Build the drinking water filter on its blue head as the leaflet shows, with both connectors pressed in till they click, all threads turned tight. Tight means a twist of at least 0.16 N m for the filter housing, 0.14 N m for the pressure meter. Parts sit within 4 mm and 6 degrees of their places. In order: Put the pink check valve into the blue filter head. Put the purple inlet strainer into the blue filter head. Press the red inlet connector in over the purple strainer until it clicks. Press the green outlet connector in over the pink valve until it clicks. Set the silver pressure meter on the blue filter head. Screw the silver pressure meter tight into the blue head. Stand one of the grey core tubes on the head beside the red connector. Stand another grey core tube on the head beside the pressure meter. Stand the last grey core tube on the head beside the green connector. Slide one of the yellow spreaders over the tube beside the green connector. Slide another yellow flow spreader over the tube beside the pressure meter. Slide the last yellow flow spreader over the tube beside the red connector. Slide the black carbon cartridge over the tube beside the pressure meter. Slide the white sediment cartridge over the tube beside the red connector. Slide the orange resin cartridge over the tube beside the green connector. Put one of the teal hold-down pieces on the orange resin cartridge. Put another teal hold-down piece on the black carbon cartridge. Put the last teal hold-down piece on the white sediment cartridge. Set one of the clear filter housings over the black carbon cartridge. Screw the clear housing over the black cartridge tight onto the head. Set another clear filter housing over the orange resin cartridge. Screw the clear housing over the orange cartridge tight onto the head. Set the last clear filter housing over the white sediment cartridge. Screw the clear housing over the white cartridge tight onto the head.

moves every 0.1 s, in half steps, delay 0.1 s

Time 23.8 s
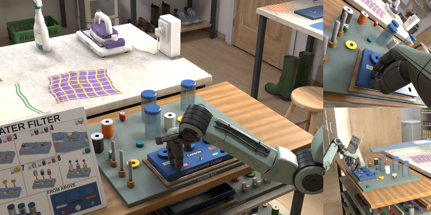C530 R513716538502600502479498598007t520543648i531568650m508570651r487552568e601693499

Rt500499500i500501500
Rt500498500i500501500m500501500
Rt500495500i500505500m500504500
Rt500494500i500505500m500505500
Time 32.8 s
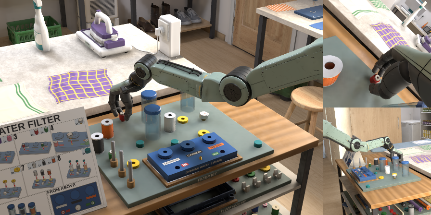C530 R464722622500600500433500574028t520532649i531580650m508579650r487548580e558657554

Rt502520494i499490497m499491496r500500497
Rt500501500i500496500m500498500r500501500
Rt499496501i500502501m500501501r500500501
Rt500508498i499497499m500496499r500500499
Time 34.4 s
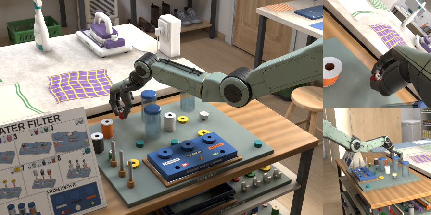C530 R464717622499600500433499574013t520542647i531574649m507573649r487550568e560660553

R517456445499488498500
R522464430500484500500
R527474418499482498500
R531482410499480498500
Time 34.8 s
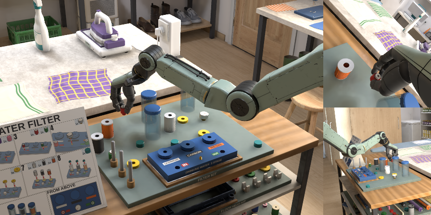C530 R468708608499600501426499567013t520542647i532574650m507573649r487551568e566671545

R537486404499478498500
R542492401499478498500
R544494404497478499500
R548498407496478498500
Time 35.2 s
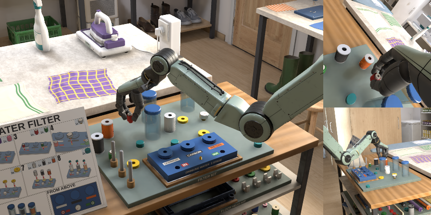C530 R477705587499600501416499554013t520542647i532574649m507573649r487551568e576682535

R554500408498478497500
R556502409499478498500
R560502411499478498500
R562502414499478498500
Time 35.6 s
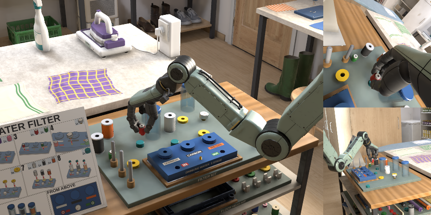C530 R489705567499600501408499540013t520542647i532574649m507573649r487551568e588690525

R563502416497476499500
R567504421496478498500
R569506425498480497500
R562508433499482498500
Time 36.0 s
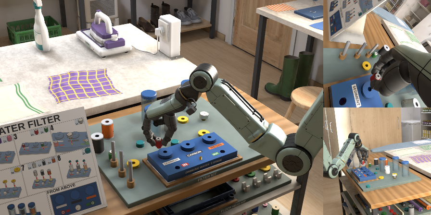C530 R503705550499600501403499524013t520542647i532574649m507573649r487551568e602696517

R554508446499484498500
R536514466499488498500i497484494
R518520484
R506518494497498499500
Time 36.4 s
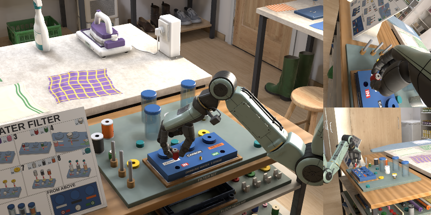C530 R513708539500600501401499514013t520542647i532574649m507573649r487551568e611698513

hold
hold
hold
R502502499t504535484i496481492m500483492
R503506501499500503500t504539481i496478491m500480490
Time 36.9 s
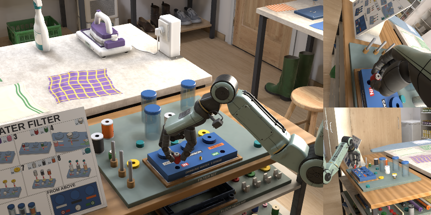C530 R513709539500600500401500514013t520542648i532574649m507573649r487551568e612699513

R503510501500500504500t505539480
R503510501499500506500t505540480
R503510501499500506500
R503512501499500506500
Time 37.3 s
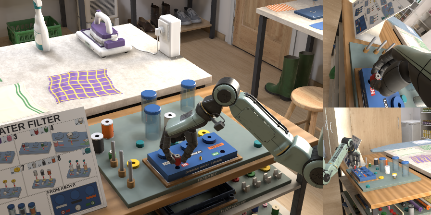C530 R514711539496600499401496514013t520542647i533573649m510574649r487551568e615699512

R503512501500500504500
R502512499
R500512500
R500512500
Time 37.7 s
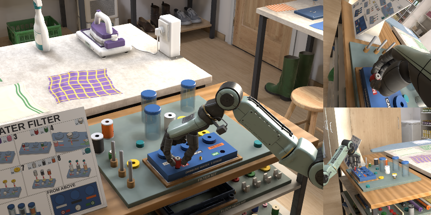C530 R514714539494600500401494514013t520542647i533573649m510574649r487551568e618699511

R502514499
R501518497
R501522497
R501526497
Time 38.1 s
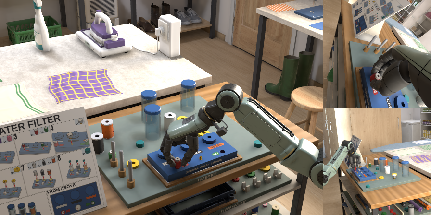C530 R514714539493600500401493514013t520542647i533573649m510574649r487551568e618699511

R501528497i495481492
R501532497
R500528500
R500534500
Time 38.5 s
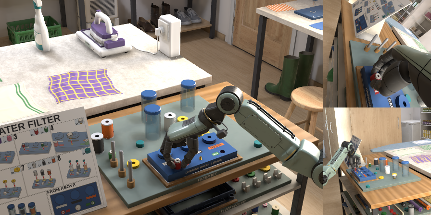C530 R514716539492600500401492514013t519542647i532573649m510574649r487551568e619699510

R500538500
R494504501500500500500
hold
hold
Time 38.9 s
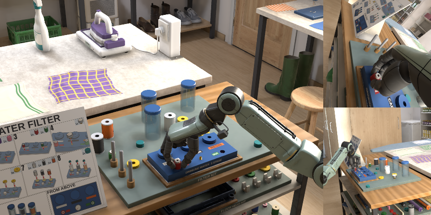C530 R514716539492600500401492514013t519542647i532573649m510574649r487551568e620700510

R498504501
hold
hold
R498502501
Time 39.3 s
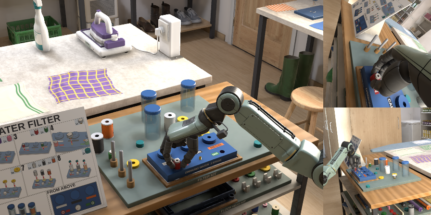C530 R514716539492600500401492514013t519542647i532573649m510574649r487551568e620700510

R498500501
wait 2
Rt503522492i497490497m498489496
Rt500501500i500499500m500499500
Rt500499500i500501500m500501500
hold
Rt500500499i500501499m501501499
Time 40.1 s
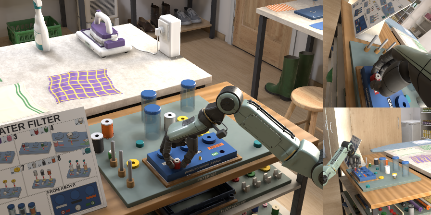C530 R513716539492600500401492514017t519539648i533575649m509576649r487551568e619700510

R500500500
Rt500497500i500504500m501505500
Rt500496500i500504500
R500488500
R500466500t500497500i499501500m499500500r500498504
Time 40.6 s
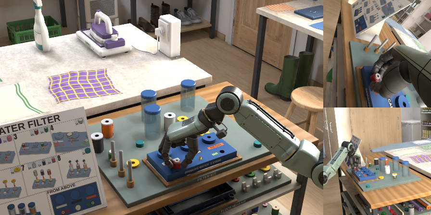C530 R514716539492600500401492514025t519536647i533579649m511580649r487551568e619700510

R493442504500498500500t500495501i499503501m498501501r500497507
R484424508499494498500i499502501r500497508
R466418514501490497500i499502501r500499507
R445426522502482496500m499501500r500500505
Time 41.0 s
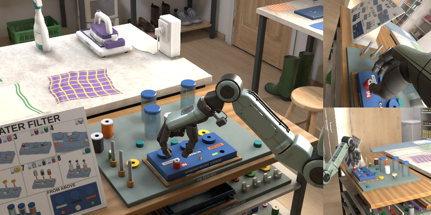C530 R511702541492600500401492511032t519531648i532582650m509581650r487548575e607697516

R426442529501476494500
R413460535500472496500
R407476536501470497500r500500501
R407488539501470497500
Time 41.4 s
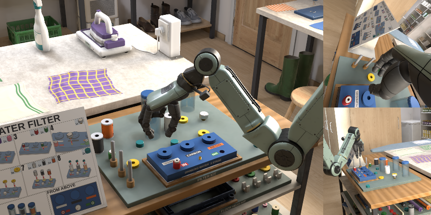C530 R494690547496600500400496492033t519531648i531582650m508582650r487548579e584688528

R410496537501470497500
R415500534501472497500
R420504531502474499500
R430514527502478499500
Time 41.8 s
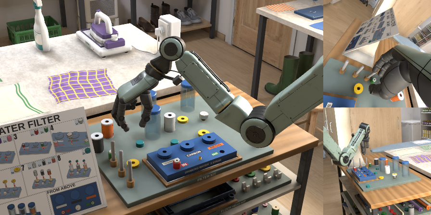C530 R475689555500600500405499469033t519531648i531582650m508582650r487548580e567675537

R438524524500480500500
R447540521500484500500
R463566516501490502500
R479584508501494502500
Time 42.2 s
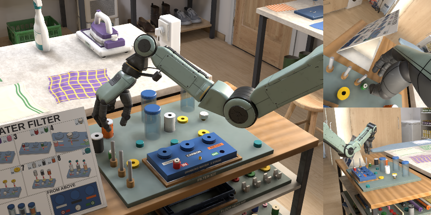C530 R462696560502600500410501456033t519531648i531582650m508582650r487548580e558665542

R493582504
R500570500
R504554500
R502536499
